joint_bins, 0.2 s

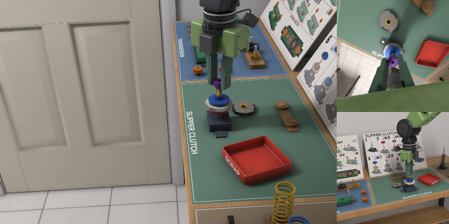R joints -7 44 85 0 51 168, 950 116 98, 0 0 -100, 33 -94 0, 24. Torso joints 568. Camera 512 -548 534, 36 77 -53, 89 -46 -6

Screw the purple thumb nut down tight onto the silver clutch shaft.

128 128 128 128 128 128 96 128
